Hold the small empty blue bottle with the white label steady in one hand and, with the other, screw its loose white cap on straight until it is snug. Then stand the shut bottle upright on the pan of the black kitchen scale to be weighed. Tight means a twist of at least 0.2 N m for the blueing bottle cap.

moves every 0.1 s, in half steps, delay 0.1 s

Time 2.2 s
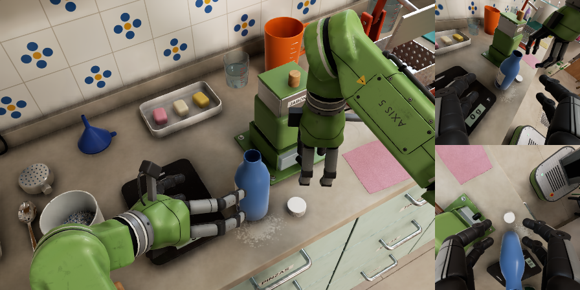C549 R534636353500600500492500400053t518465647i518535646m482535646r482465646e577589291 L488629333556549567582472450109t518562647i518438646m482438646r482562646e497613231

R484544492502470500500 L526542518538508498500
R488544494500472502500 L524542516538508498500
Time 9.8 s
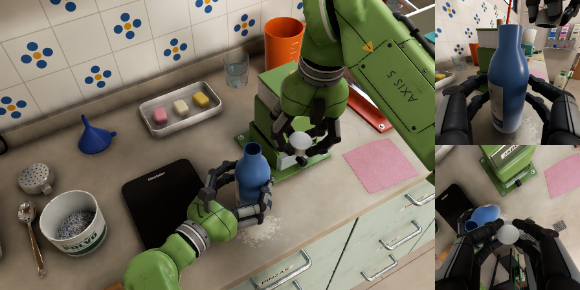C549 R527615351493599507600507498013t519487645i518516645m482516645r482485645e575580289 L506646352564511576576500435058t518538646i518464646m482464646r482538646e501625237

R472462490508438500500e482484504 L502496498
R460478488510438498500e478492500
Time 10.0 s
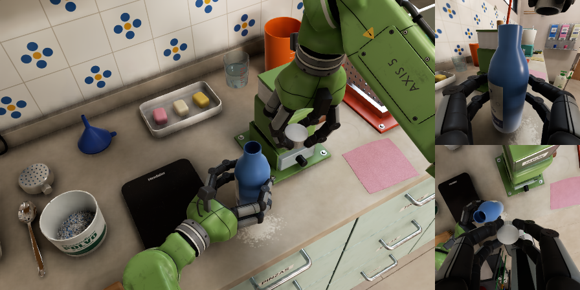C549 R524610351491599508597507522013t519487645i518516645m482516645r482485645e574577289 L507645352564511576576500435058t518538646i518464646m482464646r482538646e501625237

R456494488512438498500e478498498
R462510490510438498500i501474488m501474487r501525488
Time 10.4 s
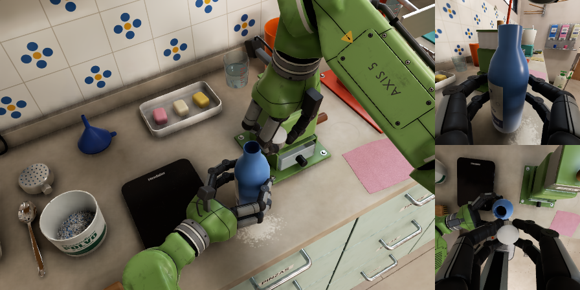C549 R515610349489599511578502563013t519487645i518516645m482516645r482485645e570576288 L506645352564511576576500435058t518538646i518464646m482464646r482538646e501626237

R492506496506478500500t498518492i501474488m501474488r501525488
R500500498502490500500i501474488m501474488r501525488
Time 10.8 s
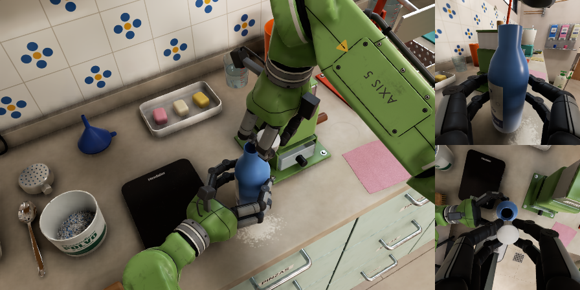C549 R513611348488599512568500573013t519487646i518516645m482516645r482485645e570577287 L506645352564511576576500435058t518538646i518464646m482464646r482538646e501626237

Ri501474487m501474487r501525487
R498502500i501474487m501474487r501525487
R490510504500502502500i502474488m502474488r502525488
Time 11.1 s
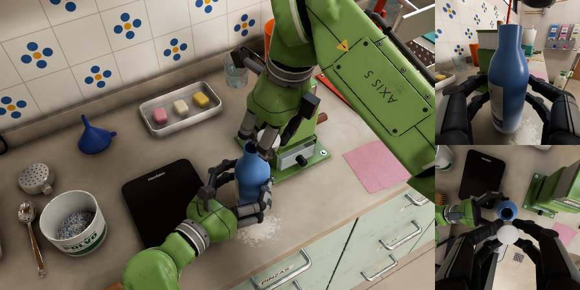C549 R513611348488599512568500573013t519487646i518516645m482516645r482485645e570577287 L506645352564511576576500435058t518538646i518464646m482464646r482538646e501626237

R484516508i502474488m502474488r502525488
R484520512i502474488m502474488r502525488
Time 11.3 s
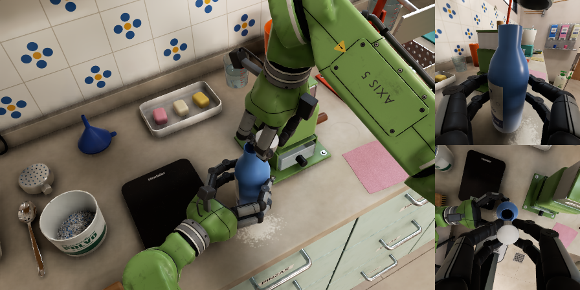C549 R512612349487599512568500573013t519487646i518516645m482516645r482485645e569578288 L506645352564511576576500435058t518538646i518464646m482464646r482538646e501626237

R486520512i502474487m502474487r502525487
R490516510i502474487m502474487r502525487
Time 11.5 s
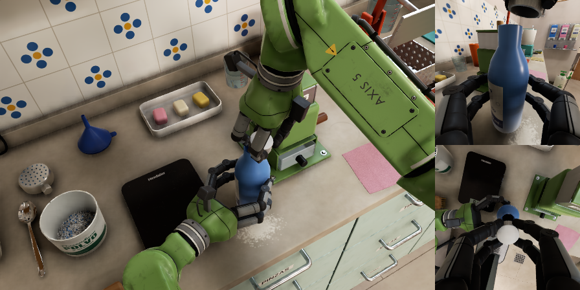C549 R510615350487599511569500573013t519487646i518516645m482516645r482485645e568578289 L506645352564511576576500435058t518538646i518464646m482464646r482538646e501626237

R494512506i502474488m502474488r502525488
R498508502i502474488m502474488r502525488
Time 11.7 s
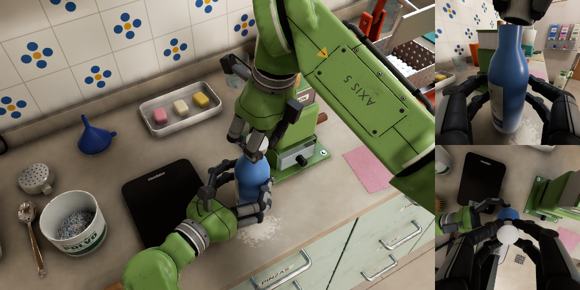C549 R509617352487599511569500573013t519487646i518516645m482516645r482485645e567579290 L506645352564511576576500435058t518538646i518464646m482464646r482538646e501626237

R498506500i502474488m502474488r502525488
R498504502500500498500i502474487m502474487r502525487
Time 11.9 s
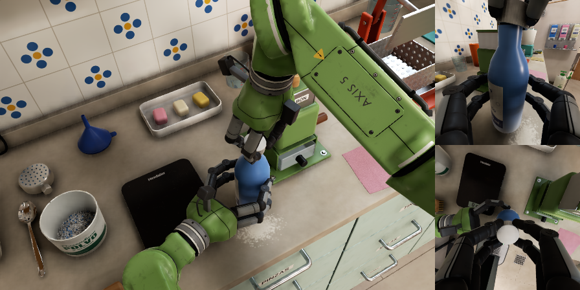C549 R508618352487598512569500573013t519487646i518516645m482516645r482485645e566580291 L506645352564511576576500435058t518538646i518464646m482464646r482538646e501626237

R498504504496500494500i502474487m502474487r502525487
R496502504490500490500i502474488m502474488r502525488
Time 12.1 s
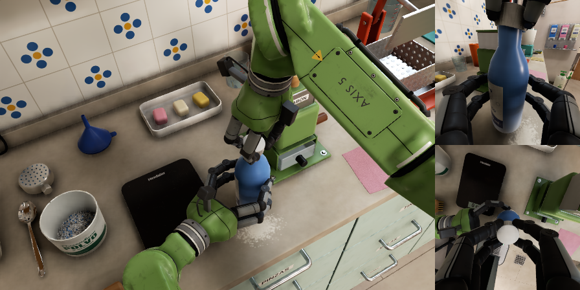C549 R508618353488599511569500573013t519487646i518516645m482516645r482485645e566579291 L506645352564511576576500435058t518538646i518464646m482464646r482538646e501626237

R498504502488500488500i502474488m502474488r502525488e474472526
R498506500488500488500t498515493i502478490m502477490r502522490
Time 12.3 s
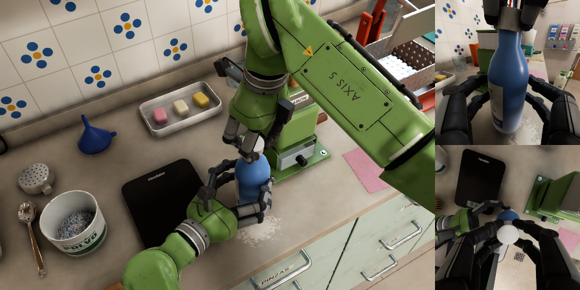C549 R507619353492599508569500573013t519487646i518516645m482516645r482485645e564576293 L506645352564511576576500435058t518538646i518463646m482464646r482538646e501626237

R500508500492500490500t498512495i502482493m502482493r502517493e480484522
R502506498494500494500i502482493m502482493r502517493e486496516 Le498498504
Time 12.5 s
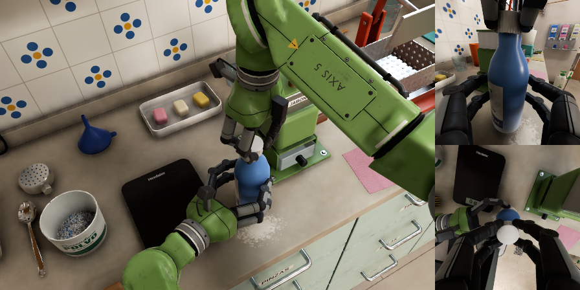C549 R507620353496600503569500573013t519487646i518516645m482516645r482485645e561574296 L506645352564511576576500435058t518538646i518464646m482464646r482538646e501626237

R504506496i502482493m502481492r502517493
Ri502483493m502481492r502518493
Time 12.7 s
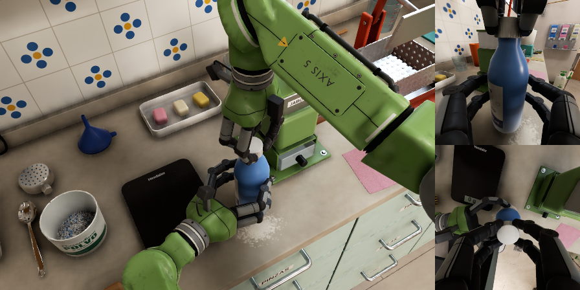C549 R507621353499600501569500573013t519486646i518516646m482517646r482484645e560573297 L506645352564511576576499435058t518538646i518463646m482464646r482538646e501626237

R504502496500500500500t499513494i502481492m502479491r502519492
Rt499515493i502479490m502477489r502522490
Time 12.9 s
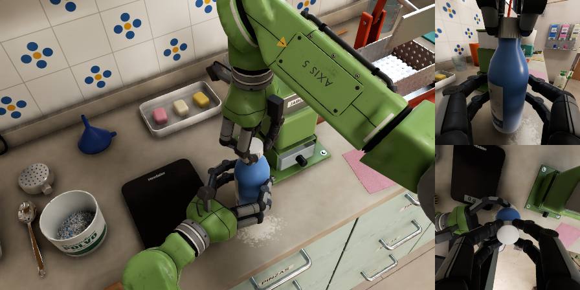C549 R507621353499600500569500573013t519486646i518516646m482517646r482484645e560573297 L506645352564511576576499435058t518538646i518463646m482464646r482538646e501626236

R502502498t499517492i502476489m502474488r502525488
R502502498500514500500t499518491i502475488m502473487r502526487
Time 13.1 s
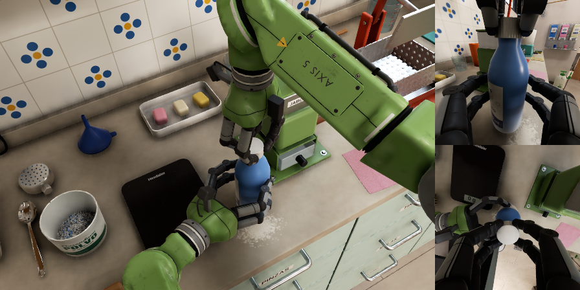C549 R507621353500600500569500573013t519486646i518516645m482517646r482484645e559573297 L506645352564511576576500435058t518538646i518463646m482464646r482538646e501626236

R502500498500540500500i502475488m502473487r502526487
R502500498500570500500i502475488m502473487r502526487
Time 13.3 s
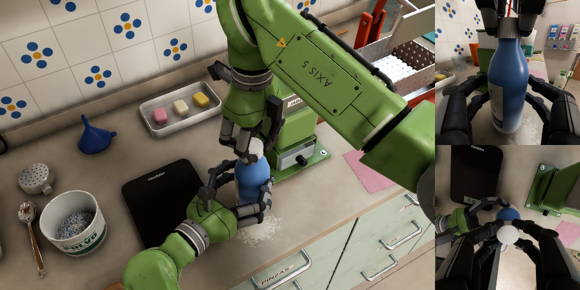C549 R507621353500600500574500567013t519487646i518515645m482516645r482484645e559573297 L506645352564511576576500435058t518538646i518463646m482464646r482538646e501626237

R504502498500596500500i502475488m502473487r502526487
R504502498500608502500i502475488m502473487r502526488
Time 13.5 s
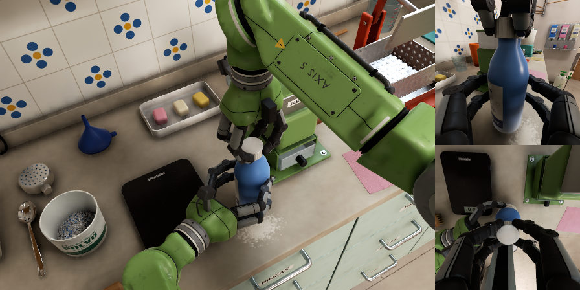C549 R507621353500600500590500543013t519487646i518515645m482516645r482484645e559575298 L506645352564511576576500435058t518538646i518463646m482464646r482538646e501626237

R504500498500612502500i502475488m502473487r502526488
R504500498498614500500i502475488m502473487r502526488
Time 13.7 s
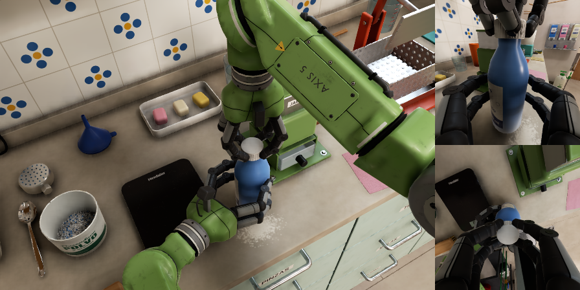C549 R507621354499600501600501504013t519487646i518515645m482516645r482484645e559577298 L506645352564511576576500435058t518538646i518463646m482464646r482538646e501626237

R504502498498614500500i502475488m502473487r502526488
R504502498500612502500i502475488m502473487r502526487
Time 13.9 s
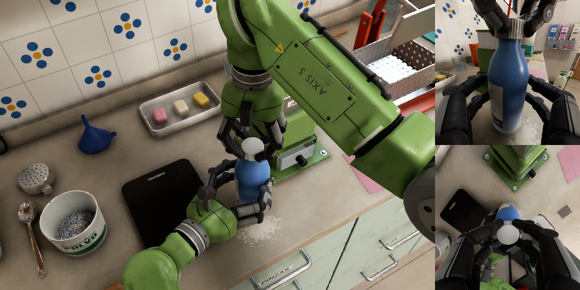C549 R507621354500600500593500463013t519487646i518515645m482516645r482484645e558579299 L506645352564511576576500435058t518538646i518463646m482464646r482538646e501626237

R504500498500612502500i502475488m502473487r502526487
R504500498500612500500i502475488m502473487r502526487
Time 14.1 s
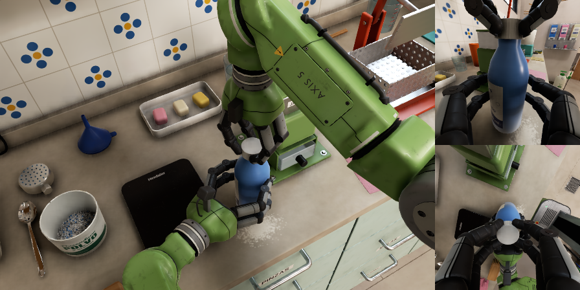C549 R507621354499600501570501429013t519487646i518515645m482516645r482484645e558582299 L506645352564511576576500435058t518538646i518463646m482464646r482538646e501626237

R504500496498612500500i502475488m502473487r502526487
R504502496498612500500i502475488m502473487r502526487
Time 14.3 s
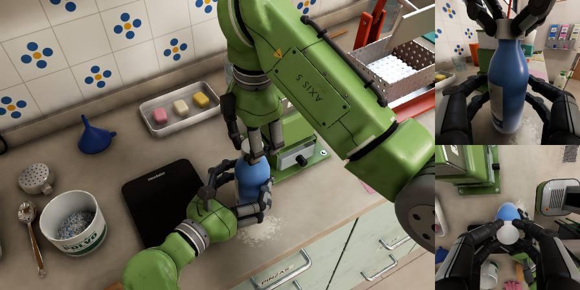C549 R507621354499600501535501406012t519487646i518515645m482516645r482485645e558584299 L506645352564511576576500435058t518538646i518463646m482464646r482538646e501626237

R504500496500612500500i502475488m502473487r502526487
R504500496500612500500i502475488m502473487r502526487
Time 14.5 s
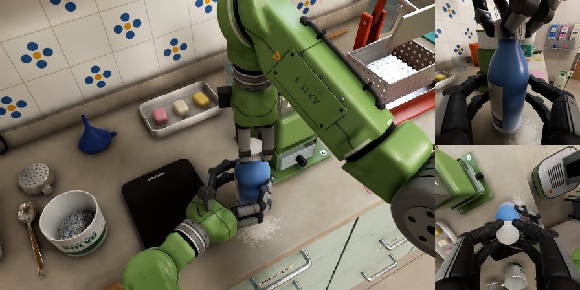C549 R508621354499600500494500400012t519487646i518515645m482516645r482485645e557586300 L506645352564511576576500435058t518538646i518463646m482464646r482538646e501626237

R504500496500612502500i502475488m502473487r502526487
R504500496500614502500i502475488m502473487r502526487
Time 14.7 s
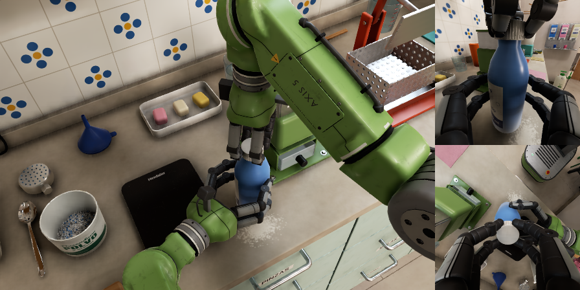C549 R508621353499600501455500411012t519487646i518515645m482516645r482485645e557587300 L506645352564511576576500435058t518538646i518463646m482464646r482538646e501626237

R504500496500612500500i502475488m502473487r502526487
R504500496498610500500t498517492i502475488m502473487r502526487
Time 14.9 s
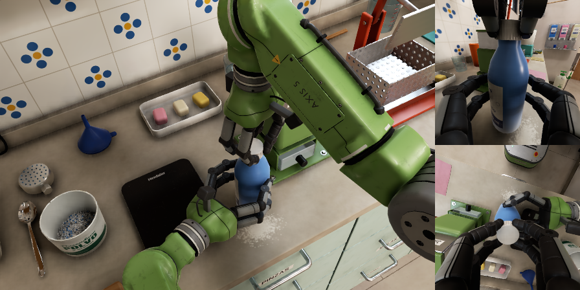C549 R508621353499600501422500437012t519487646i518515645m482516645r482485645e557588300 L506645352564511576576500435058t518538646i518463646m482464646r482538646e501626237

R502498496500606500500i503475488m502473487r503526487
R502498496500596500500i503475488m503473487r503526487
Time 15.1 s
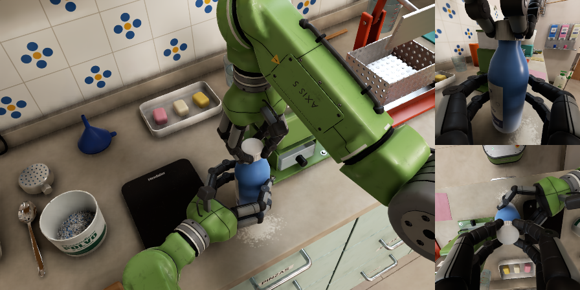C549 R508621353499600501404500472012t519487646i518515645m482516645r482485645e557588300 L506645352564511576576500435058t518538646i518463646m482464646r482538646e501626237

R502500496500584502500i503475488m503473487r503526487
R502500496500572502500i503475488m503473487r503526487
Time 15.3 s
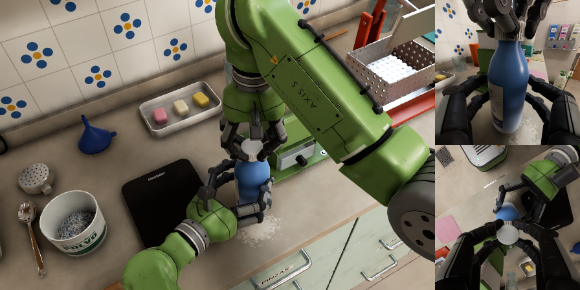C549 R507621353500600501400500506013t519487646i518515645m482516645r482485645e557587300 L506645352564510576576500435058t518538646i518463646m482464646r482538646e501626237

R502500496500562500500i503475488m503473487r503526487
R502498496500552500500i503475488m503473487r503526487
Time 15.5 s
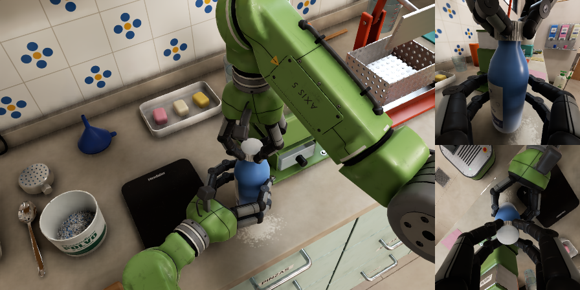C549 R507622353500600501405499531012t519487646i518515645m482516645r482485645e557588300 L506645352564511576576500435058t518538646i518463646m482464646r482538646e501626237

R504498496500544502500i503475488m503473487r503526487
R504500496500540502500i503475488m503473487r503526487
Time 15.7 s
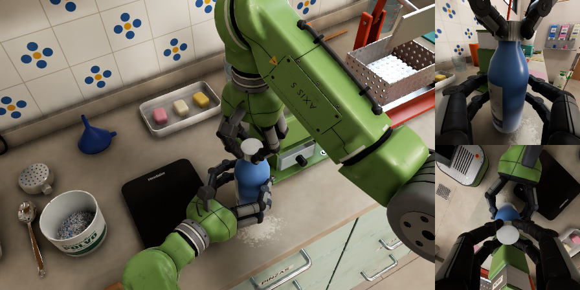C549 R507622353500600501412499548012t519487646i518515645m482517646r482485645e557588300 L506645352565510576576500435058t518538646i518463646m482464646r482537646e501626237

R502500498500536500500i503475488m503473487r503525488
R502498498500534500500i503476488m503473487r503525488
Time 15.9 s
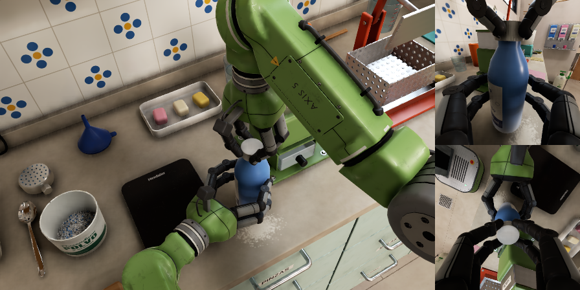C549 R507622353500600501420499559012t519487646i518515645m482517646r482485645e557588300 L506645352565511575576500435058t518537646i518463646m482464647r482537646e501626237

R502498496500534500500i503476489m503473487r503526488 Lt500481497m500531491
R504500496500530500500i503476489m503473487r503526488
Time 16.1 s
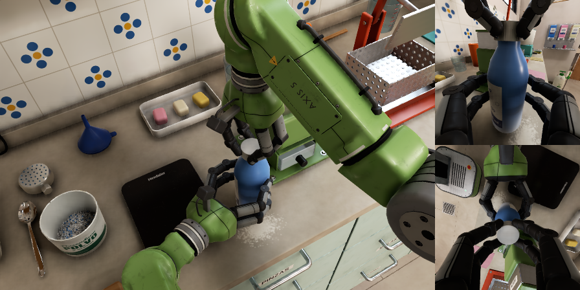C549 R507622353500600501427499569013t518486646i518515645m482517646r482485645e557588300 L506645352565510575576500435058t518537646i518463646m482463647r482537646e501626237

R504500498500522502500i503476489m503473487r503525488
R504498498500514502500i503476489m503473487r503525488
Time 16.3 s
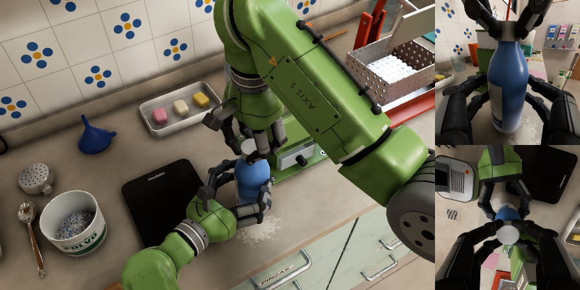C549 R507622353500600501434499575012t518486646i518515645m482517646r482484645e557587300 L506645352565510575576500434058t518537646i518463646m482463647r482537646e501626237

R504498498500512500500i503476488m503472486r503526487
R504500496500514500500i503477488m503472486r503526487
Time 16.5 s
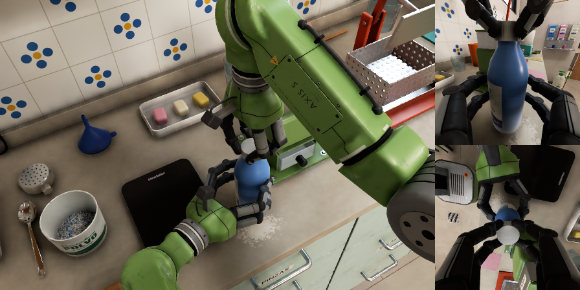C549 R507622353500600501437499578012t518486646i518515645m482518646r482484645e557588300 L506645352565510575575499434058t518537646i518463647m482463647r482537646e501626237

R502500496500514500500i503477489m503472487r503526488
R502500498500514500500i503477489m503471487r503525488
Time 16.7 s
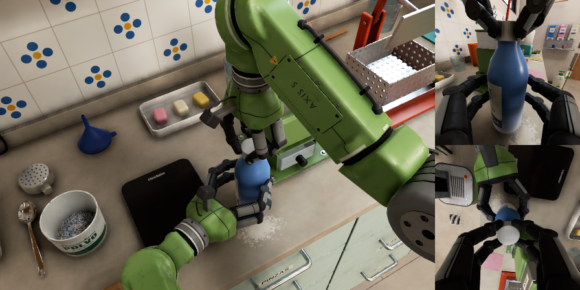C549 R507622353500600500440499580012t518486646i518515645m482518646r482485645e557588300 L507645352566511575575499434058t518537646i518463647m482463647r482537646e501626237

R504498496500498500500i503477489m503471486r503525488 L502498498500500500500
Ri503477489m502471486r502525488 Li500532491m500532490r500471493
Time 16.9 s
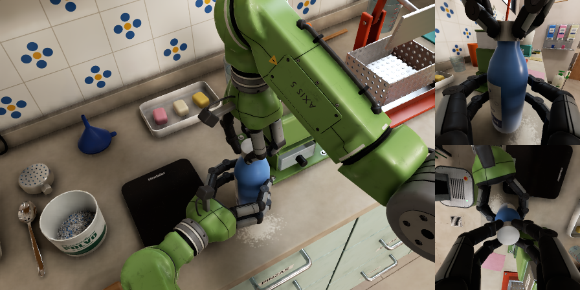C549 R507622353500600500442500581012t518486646i518514645m482518646r482485645e557587300 L506645352566510574575499434058t518537646i518463647m482463647r482537646e501626237

Ri502477489m502471486r502525488
Ri502477488m502471486r502525487
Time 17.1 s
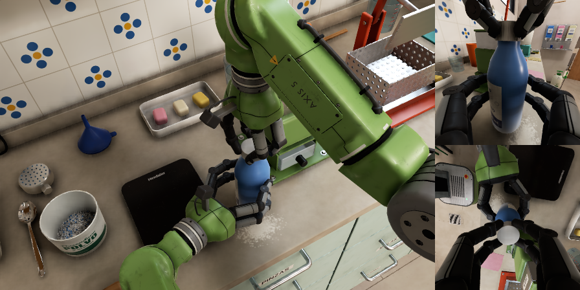C549 R507622353500600500439500579012t518486646i518515645m482518646r482485645e557587300 L507645352567510574574499433058t518537646i518463647m482463647r482537646e500625238

Ri502477489m502471486r502525488
Rt500512495i502484493m502480492r502517493
R504496498t500503499i500496499m500495499r500504499
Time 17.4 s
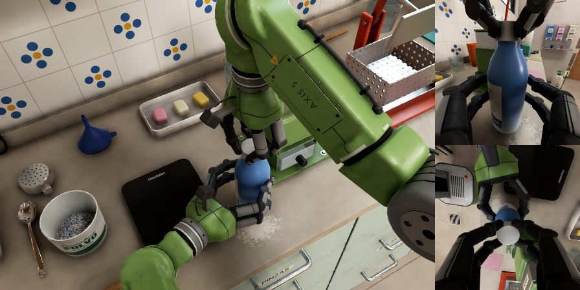C549 R507622353500600500439499579012t518486646i518515645m482518646r482485645e557587300 L507645352567510574574499433058t518537646i518463647m482463647r482537646e500625238

Rt500499500i500501500m500501500r500499500
R502496496t500499500i500501500m500501500r500499500
